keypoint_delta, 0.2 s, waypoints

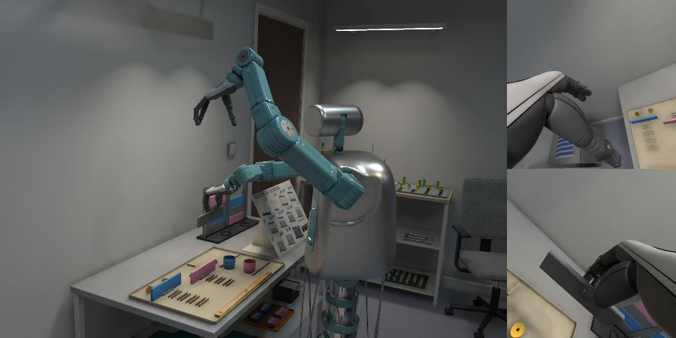R -157 526 1805, -16 98 13, -88 -21 43, 4, tips 17 38 123, 21 58 124, 4 57 121. L -117 126 1475, 0 100 0, 100 0 -7, 96, tips 15 12 123, 21 -106 124, 4 -106 125. Base. Camera 750, 1 18 98, 100 -4 0

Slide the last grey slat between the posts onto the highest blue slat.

R511483552498498503506500499t501514494i499492497m500495497 L500500500 B500500500
